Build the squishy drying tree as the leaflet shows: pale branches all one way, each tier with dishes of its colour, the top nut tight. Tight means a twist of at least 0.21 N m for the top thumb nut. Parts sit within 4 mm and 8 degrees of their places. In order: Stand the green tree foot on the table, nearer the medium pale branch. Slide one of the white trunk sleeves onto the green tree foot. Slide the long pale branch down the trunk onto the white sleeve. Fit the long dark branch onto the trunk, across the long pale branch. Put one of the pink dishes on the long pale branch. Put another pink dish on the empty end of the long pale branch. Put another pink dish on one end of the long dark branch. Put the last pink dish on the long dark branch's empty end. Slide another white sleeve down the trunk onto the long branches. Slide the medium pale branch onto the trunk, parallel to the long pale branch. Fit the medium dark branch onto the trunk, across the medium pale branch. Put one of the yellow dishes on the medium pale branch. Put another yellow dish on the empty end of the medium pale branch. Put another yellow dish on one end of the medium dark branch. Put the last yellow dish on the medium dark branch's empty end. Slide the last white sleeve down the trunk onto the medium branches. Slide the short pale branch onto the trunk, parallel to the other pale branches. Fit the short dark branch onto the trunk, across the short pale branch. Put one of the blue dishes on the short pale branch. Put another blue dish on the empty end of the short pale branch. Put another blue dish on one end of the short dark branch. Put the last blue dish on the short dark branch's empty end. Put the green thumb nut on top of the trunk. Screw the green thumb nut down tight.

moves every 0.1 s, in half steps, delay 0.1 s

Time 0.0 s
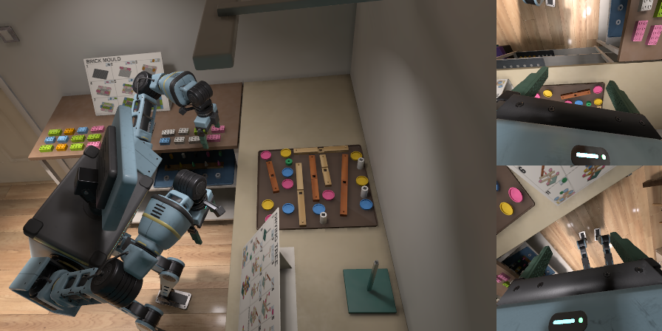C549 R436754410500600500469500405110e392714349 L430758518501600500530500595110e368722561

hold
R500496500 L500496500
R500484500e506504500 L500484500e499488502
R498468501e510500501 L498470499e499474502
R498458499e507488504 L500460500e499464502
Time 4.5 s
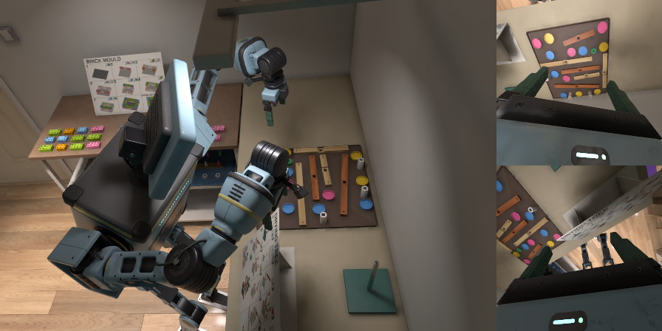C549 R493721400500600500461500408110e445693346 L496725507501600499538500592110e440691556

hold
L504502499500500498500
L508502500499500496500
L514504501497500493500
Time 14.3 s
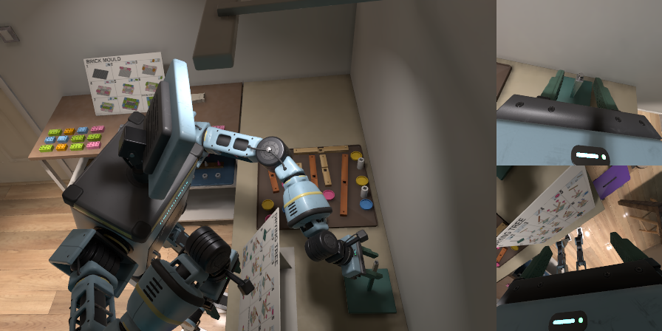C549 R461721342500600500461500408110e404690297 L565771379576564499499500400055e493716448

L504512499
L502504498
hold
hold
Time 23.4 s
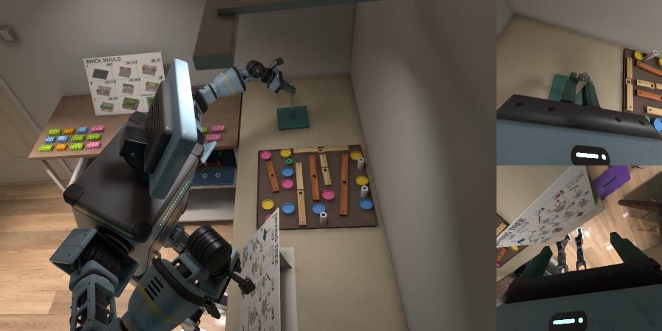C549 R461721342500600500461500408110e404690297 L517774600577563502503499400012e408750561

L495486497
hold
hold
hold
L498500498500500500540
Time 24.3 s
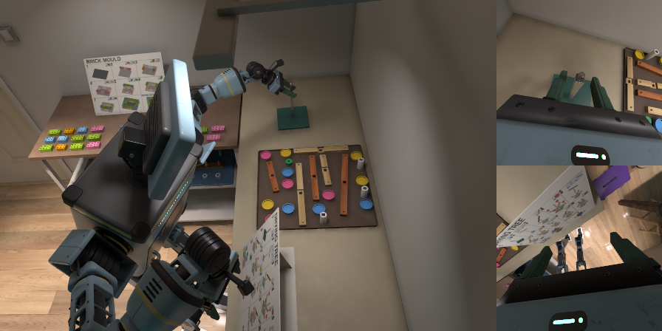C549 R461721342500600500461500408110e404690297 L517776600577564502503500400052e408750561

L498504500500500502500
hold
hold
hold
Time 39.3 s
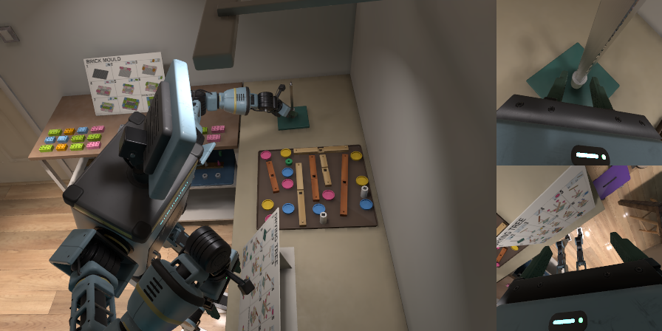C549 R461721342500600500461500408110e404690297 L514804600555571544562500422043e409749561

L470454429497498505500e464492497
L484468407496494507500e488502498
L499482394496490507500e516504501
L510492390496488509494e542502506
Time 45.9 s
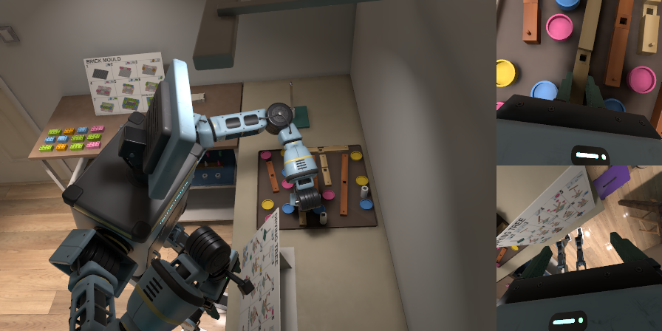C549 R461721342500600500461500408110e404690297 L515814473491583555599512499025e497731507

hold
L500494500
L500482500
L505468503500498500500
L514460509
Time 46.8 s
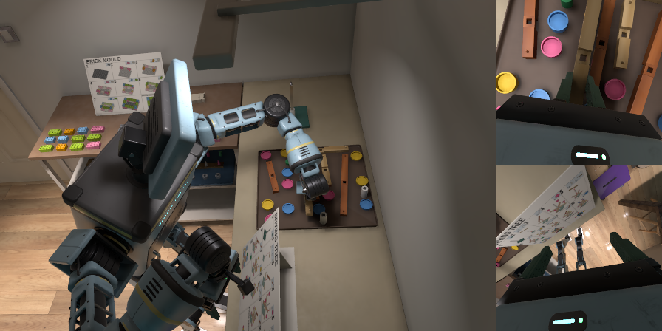C549 R461721342500600500461500408110e404690297 L523803481490584554599511500025e495726512

L556464587500496498500
L548464593e476476546
L541466598501498496500
L533466600499498496500
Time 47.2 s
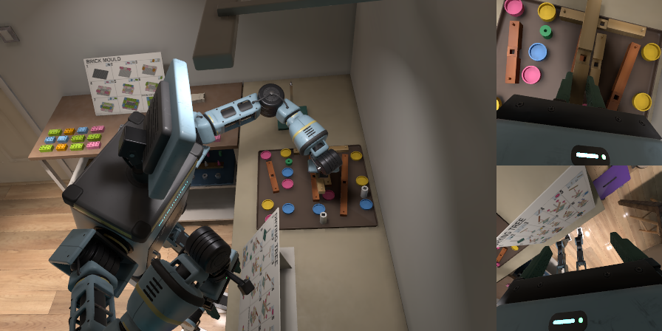C549 R461721342500600500461500408110e404690297 L535795500490584554599510503025e491722522

L524466603499498496500
L516464603
L510464604498500498500
L501464604498500498500
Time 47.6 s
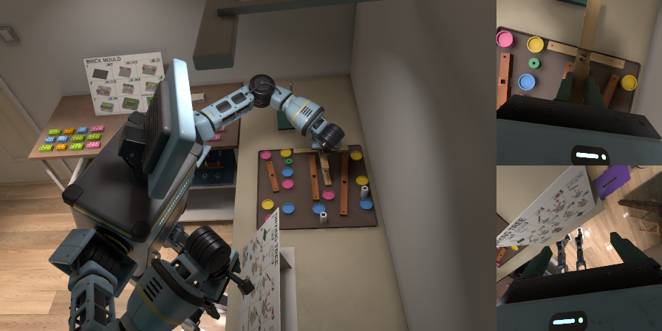C549 R461721342500600500461500408110e404690297 L539787523492585553600507504025e483720534

L495462603501498496500
L490460602501498496500
L484460601
L480460600500500498500
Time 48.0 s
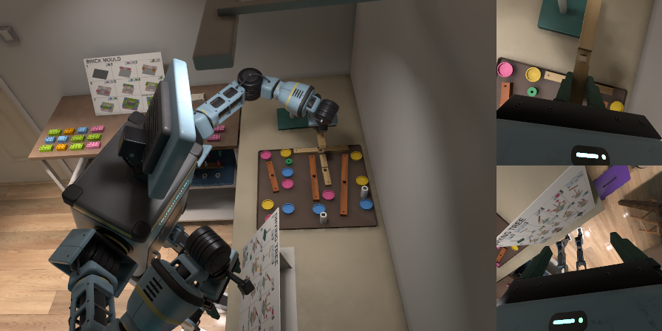C549 R461721342500600500461500408110e404690297 L538779546494585552600505504025e473719545

L476458599
L470454596501500496500
L467452593
L465452593502500498500
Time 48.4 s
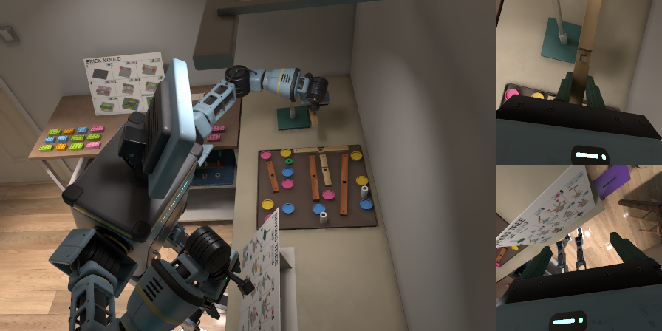C549 R461721342500600500461500408110e404690297 L532770567496586551600502504025e461721554

L464452585504500499500
L467456573505500497500
L470462557e471516511
L477468544e480514506
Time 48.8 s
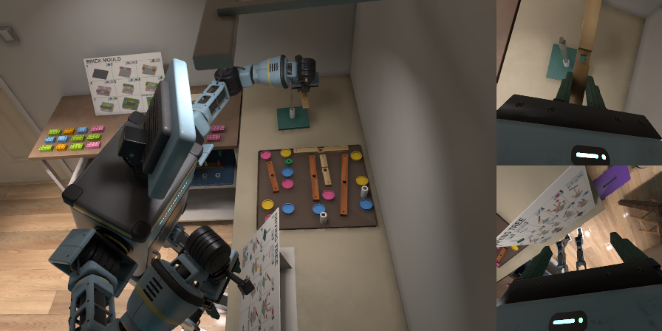C549 R461721342500600500461500408110e404690297 L525760585498585553600500504025e451724559

L483478531502500500500e487508503
L491486516e494504501
L496494507
L500498502502500498500
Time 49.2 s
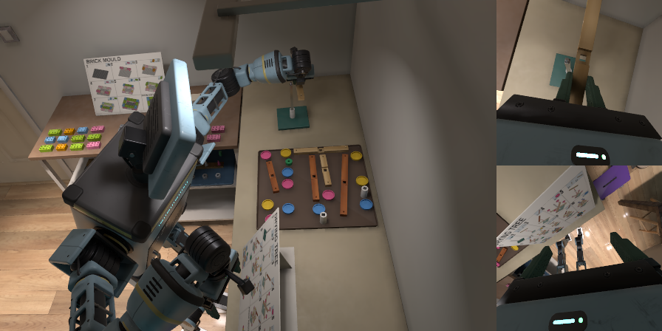C549 R461721342500600500461500408110e404690297 L521756591498584554600500504025e447726560

hold
hold
hold
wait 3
L492500498
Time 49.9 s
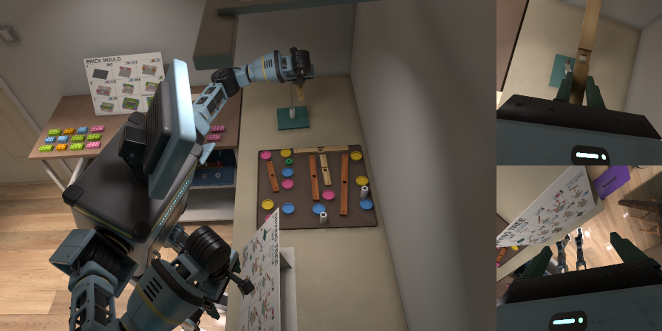C549 R461721342500600500461500408110e404690297 L521756591498584554600500504025e447726560

L482500498500502502500
L470500498
L464504497500502500500
L472512496
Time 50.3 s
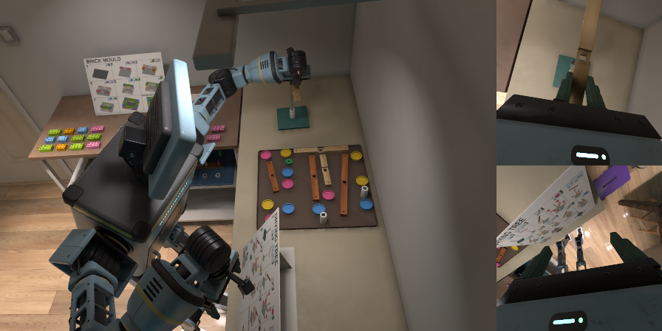C549 R461721342500600500461500408110e404690297 L517756591498584554600500503025e444728561

L486518497
L496518499
L500518500
L500518500
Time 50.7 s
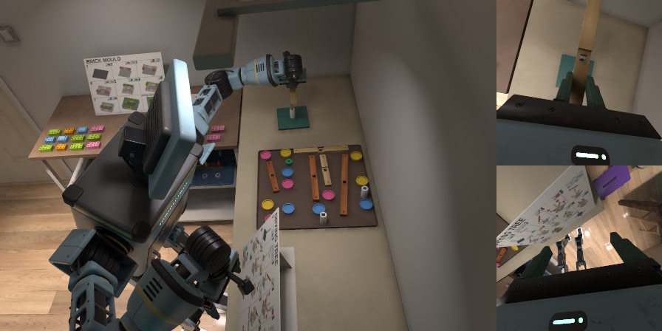C549 R461721342500600500461500408110e404690297 L514759590499584554600500502025e440730563

L498518500
L498516500
L500516500
hold
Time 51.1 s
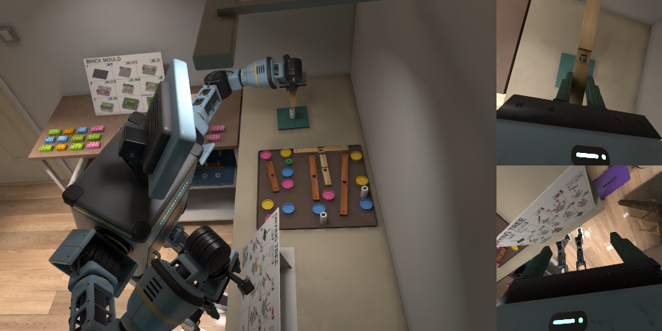C549 R461721342500600500461500408110e404690297 L514763590499584554600500502025e439730563

hold
hold
hold
L500514502
L500532502
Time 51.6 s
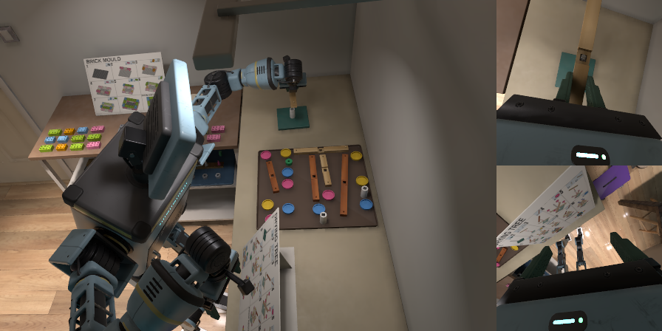C549 R461721342500600500461500408110e404690297 L514764590498584554600500502025e439730563

L500558502
L500578502e492508500
L498590502500502500500e498512500
L498590502e502510498
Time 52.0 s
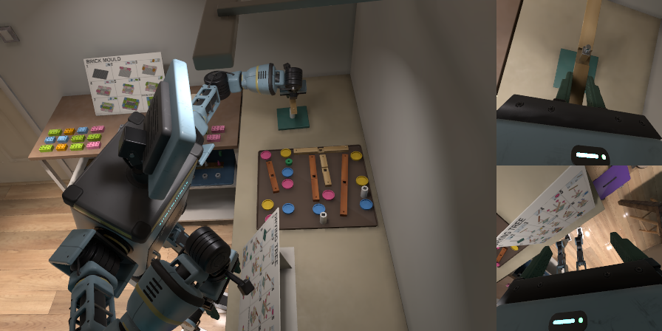C549 R461721342500600500461500408110e404690297 L514775590498584554600500503025e438731563

L498582502
L498570502
L498554502
L498538502e513488498
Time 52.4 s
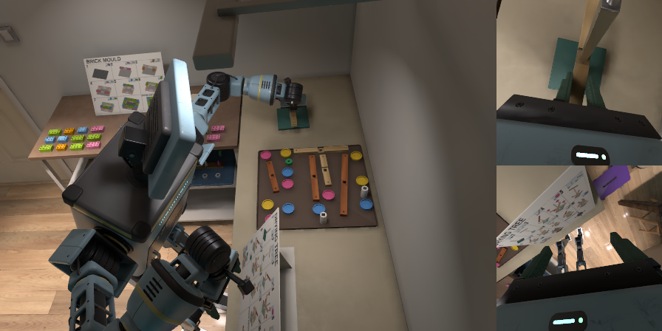C549 R461721342500600500461500408110e404690297 L514793590499584554600500502025e439732563

L498524502e513486498
L498516502e506490499
L498508502
hold
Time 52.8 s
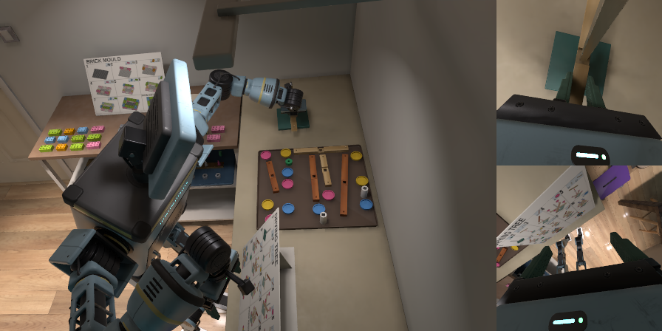C549 R461721342500600500461500408110e404690297 L514799590499584554600500502025e441729562

hold
hold
L500500500500500500500
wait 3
L500500500500500500515
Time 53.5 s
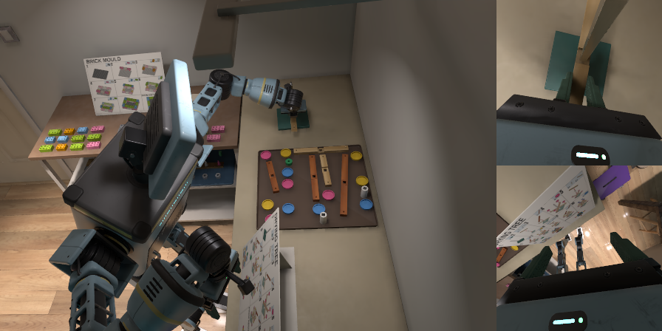C549 R461721342500600500461500408110e404690297 L514799590500584555600500501025e441729562

L498502502
L498502502500498502500
hold
hold
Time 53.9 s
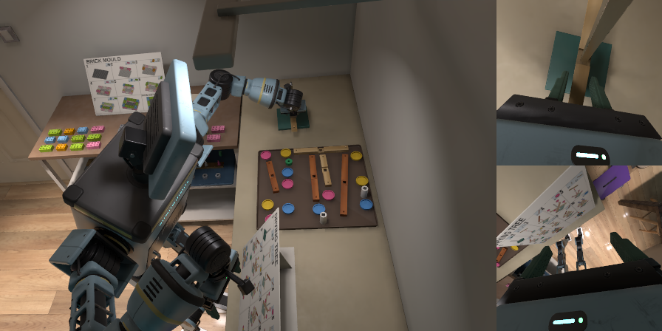C549 R461721342500600500461500408110e404690297 L513799590499584555600500502040e441729562

hold
L500488492
L502474480
L506460458
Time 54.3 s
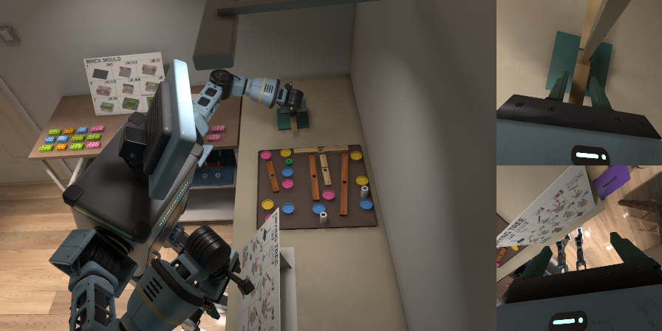C549 R461721342500600500461500408110e404690297 L514798589498584555600500502040e441729562

L513452437498502500500
L525462417
L534482403500504500500
L541498396502506500500
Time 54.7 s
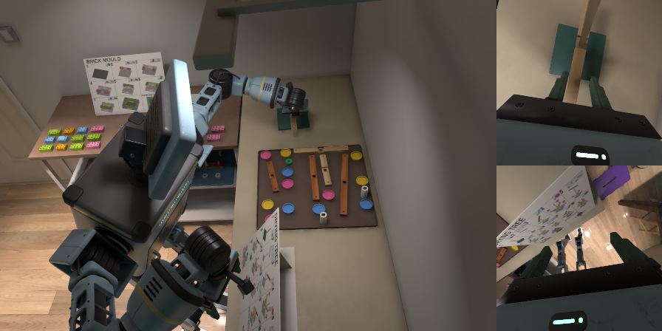C549 R461721342500600500461500408110e404690297 L516790577500584554600500501040e443728562

L543506397500504500500
L543510399500504500500
L543512399500506500500
L545514399498506500500e577482452
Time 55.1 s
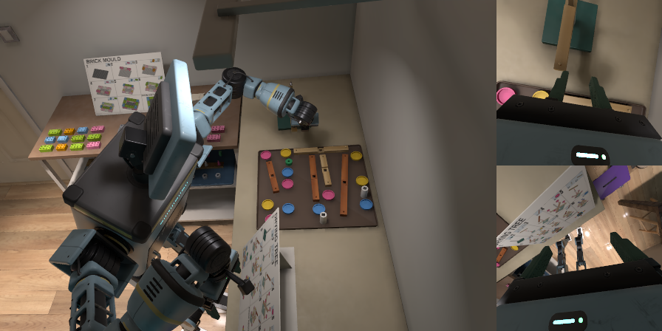C549 R461721342500600500461500408110e404690297 L526790554502584554600500497040e457724556

L547516399498506500500e579480443
L547514401500506500500e579482434
L547516401500506500500
L547516401500506500500
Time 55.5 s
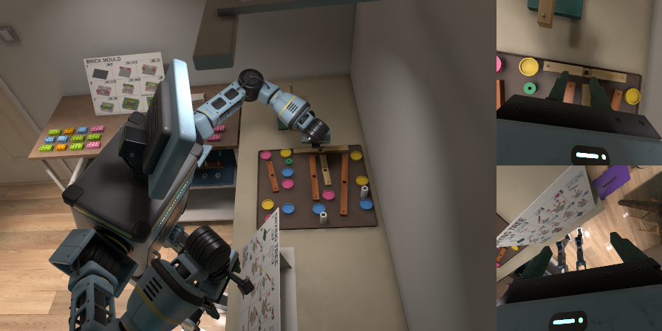C549 R461721342500600500461500408110e404690297 L536793532504584554600500493040e474720543

L547516399500506500500
L547514399500506500500
L549512400500506500500
L546510403500506498500e547506411
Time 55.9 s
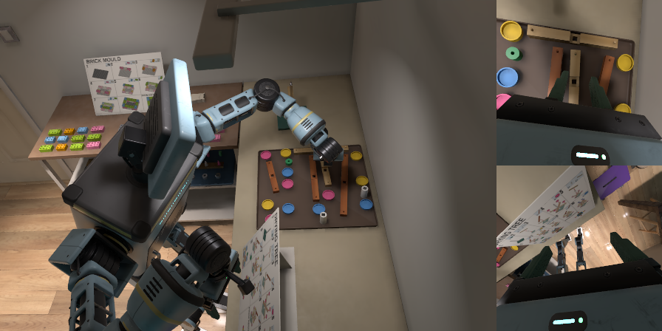C549 R461721342500600500461500408110e404690297 L546797510506584554599501489040e489721526

L543510409500506498500e538506414
L538508422
L531506437498504500500
L521506455
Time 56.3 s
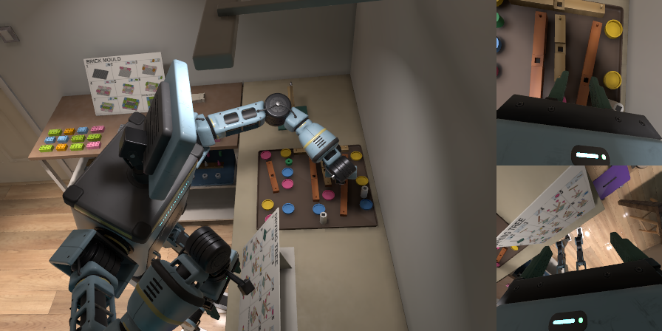C549 R461721342500600500461500408110e404690297 L555799490508584554599500485040e497723507

L514502470
L507502483
hold
hold
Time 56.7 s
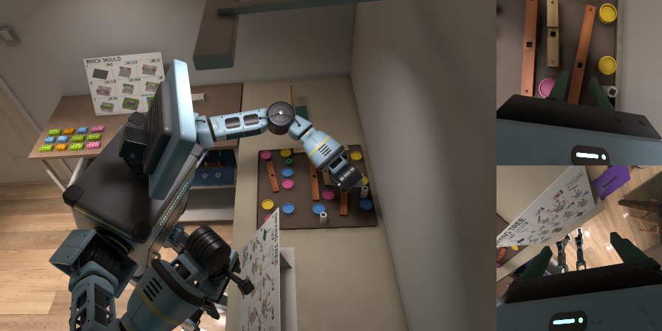C549 R461721342500600500461500408110e404690297 L558800482508584553599500484040e499725499

hold
hold
hold
hold
L502514500
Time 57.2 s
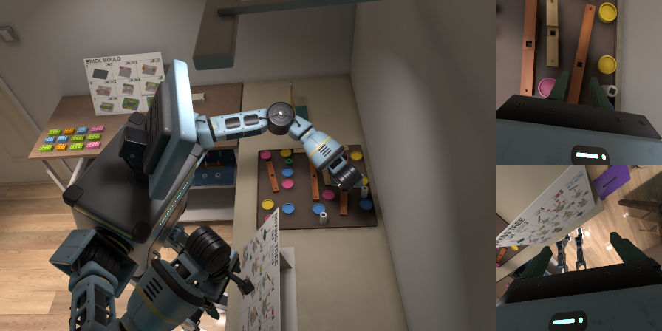C549 R461721342500600500461500408110e404690297 L558800482509584553599500484040e499725499

L502530500
L502548500
L502556500
L500550500
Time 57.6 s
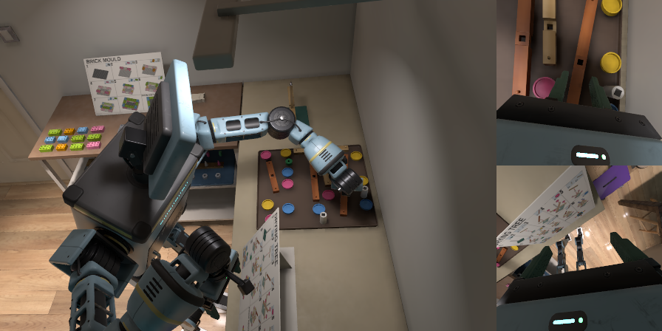C549 R461721342500600500461500408110e404690297 L559808483508584553599500484040e499729498

L500534500
L500518498
L500508498500500498500
hold
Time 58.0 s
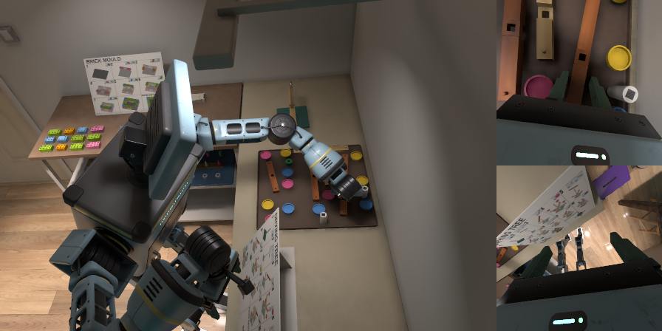C549 R461721342500600500461500408110e404690297 L559814482508584553599500484040e499733495

hold
hold
L500500500500500500477
hold
hold
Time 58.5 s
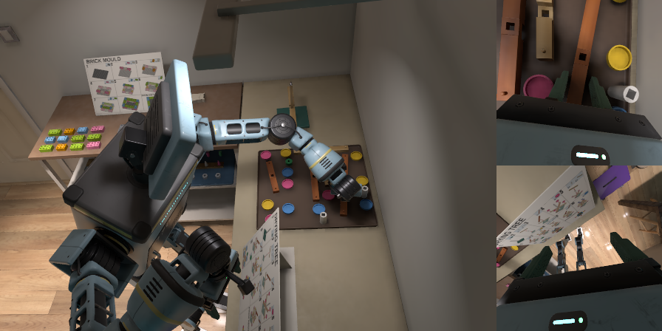C549 R461721342500600500461500408110e404690297 L559814482509584554599500484036e499734495

hold
hold
L500500500500500500491
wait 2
L500486500
L500472502
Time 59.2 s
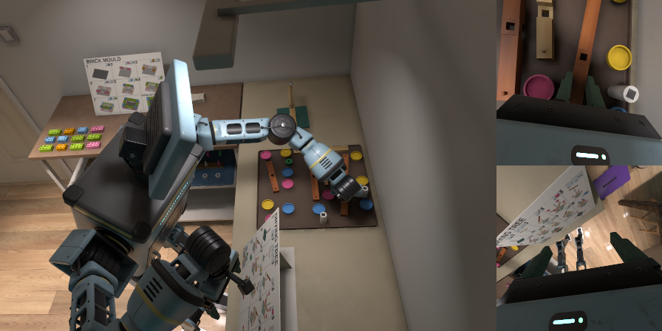C549 R461721342500600500461500408110e404690297 L559814482509584554599500484025e499734495

L498464510500502500500
L496462522500508502500
L490458549500518502500
L485454573500528502500e472452596
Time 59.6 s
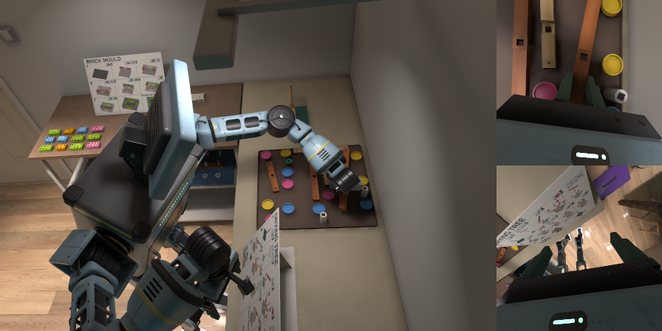C549 R461721342500600500461500408110e404690297 L558806486511584553598500479025e499729500

L480454590500534502500e459454610
L475456595500536502500
L470460596500536502500
L471460592500538502500
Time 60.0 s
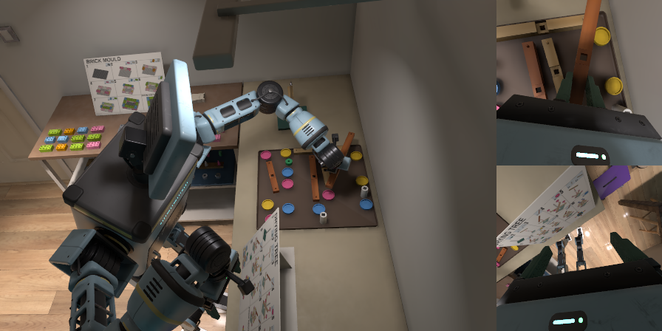C549 R461721342500600500461500408110e404690297 L554796505524584548589500455025e490720524

L469462592500538500500
L465462591500538500500
L463462592500538500500
L461462590500536502500
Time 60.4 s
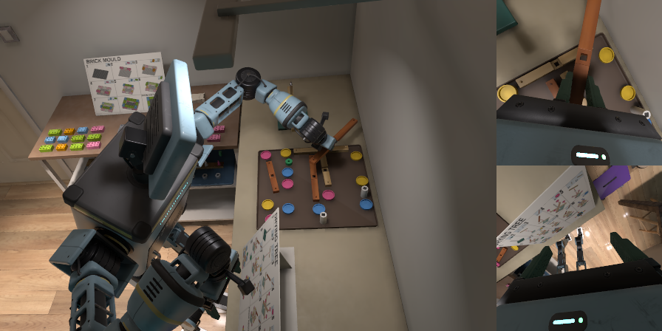C549 R461721342500600500461500408110e404690297 L547788526538584539572500431025e470720547

L459462590500536502500
L457462589500536500500
L454462587500536500500
L450462586500534500500
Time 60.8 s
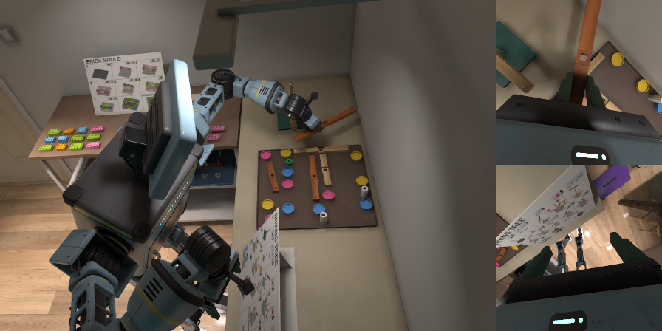C549 R461721342500600500461500408110e404690297 L537779546547584527551500414025e444728561

L448462583500534500500
L444462583500532500500
L443462582500530500500e424524501
L441462580500528500500e437522497
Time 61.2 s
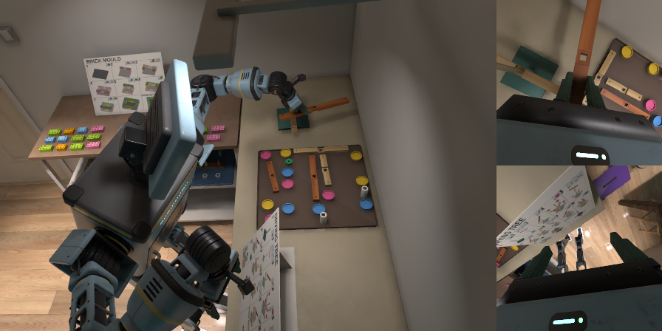C549 R461721342500600500461500408110e404690297 L525771564552584515528499404025e423735565

L439460578502526500500e450516496
L440460576502522500500
L450462567500518500500
L457468559500514502500
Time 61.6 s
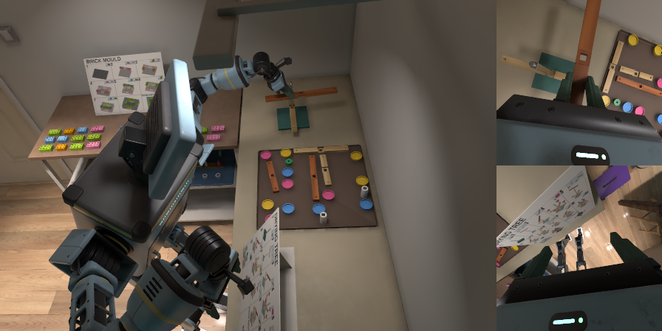C549 R461721342500600500461500408110e404690297 L512762581555584505510500400025e411738564

L469474545500510502500
L479480534500506500500e498500500
L487488522e504502501
L494494511502502500500e498500500
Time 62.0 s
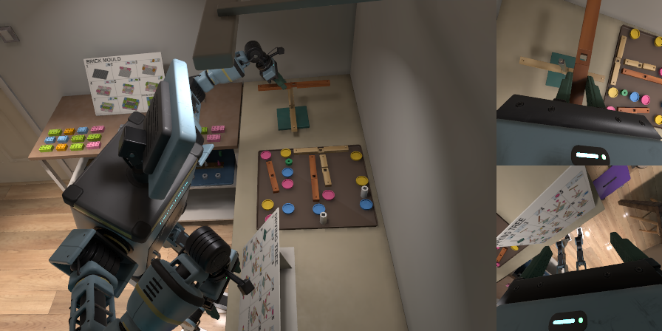C549 R461721342500600500461500408110e404690297 L506756590555584501503499400025e408737564

hold
hold
hold
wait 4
L498500510
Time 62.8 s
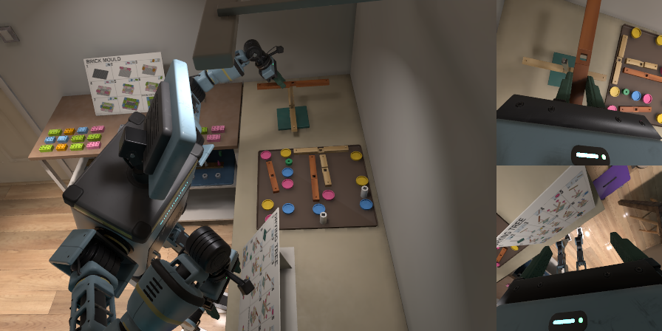C549 R461721342500600500461500408110e404690297 L505756591554584502502500400025e408737564

L498500520498500500500
L496500532
L494500538
L494506531
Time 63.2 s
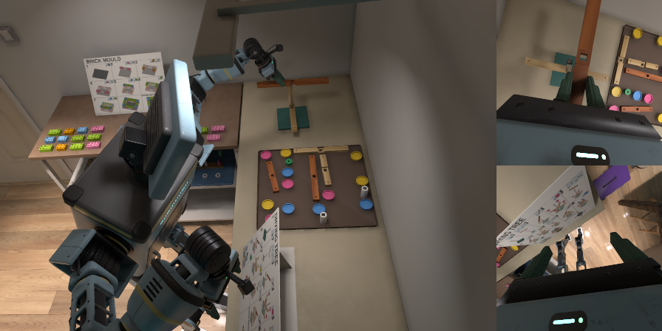C549 R461721342500600500461500408110e404690297 L505756595554584501502499400025e409737564

L496512518
L498516508e502512498
L500516502
L500516500
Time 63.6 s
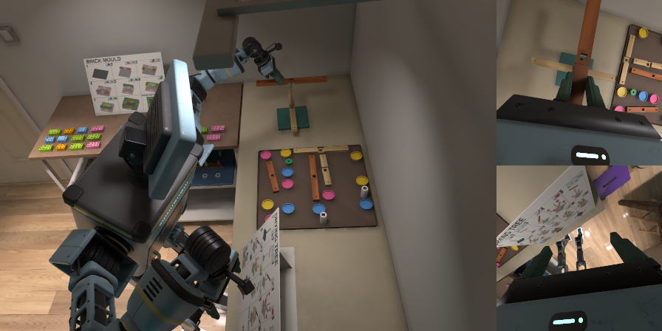C549 R461721342500600500461500408110e404690297 L504759599554584501502500400025e410737564

L500518500
L500518500
L500516500
L500516500
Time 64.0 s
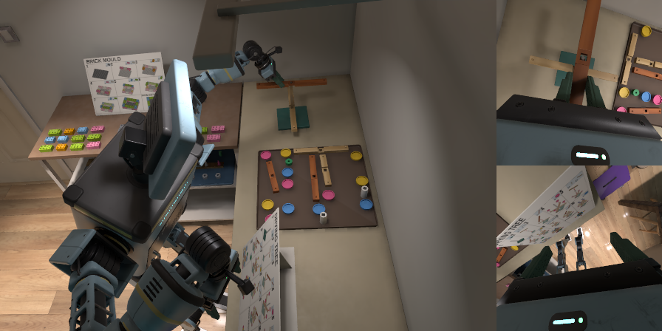C549 R461721342500600500461500408110e404690297 L504763600554584501502500400025e409738564

L500518500
L502516498
hold
hold
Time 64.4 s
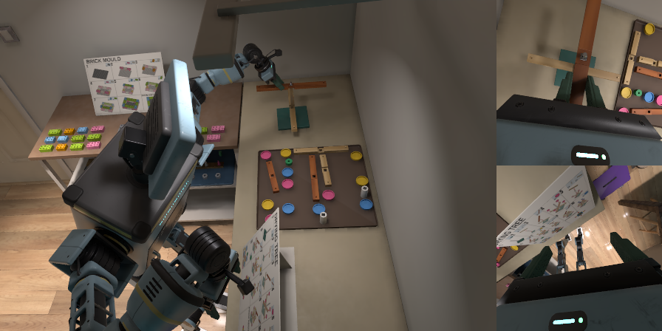C549 R461721342500600500461500408110e404690297 L504766600554584501502500400025e408739564

L502512498
L502530498
L502556498e497522495
L500576498e495530493
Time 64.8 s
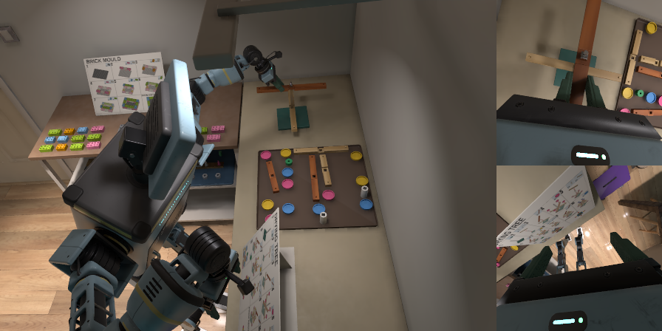C549 R461721342500600500461500408110e404690297 L504769600554584501503500400025e408740563

L500586498e494532491
L500584498e496528491
L500572498e501522494
L498556498e501520494
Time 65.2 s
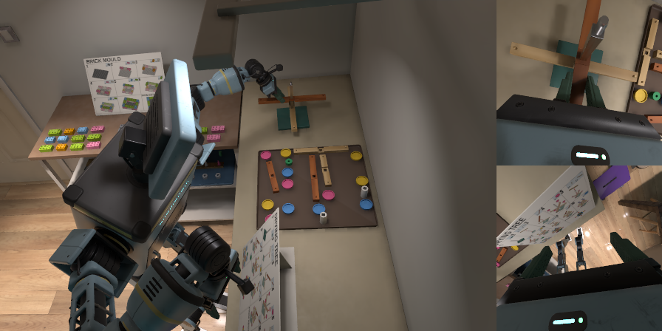C549 R461721342500600500461500408110e404690297 L504787600554584502503500400025e407746562

L498538498
L498528498
L500520498498502500500
L500518498
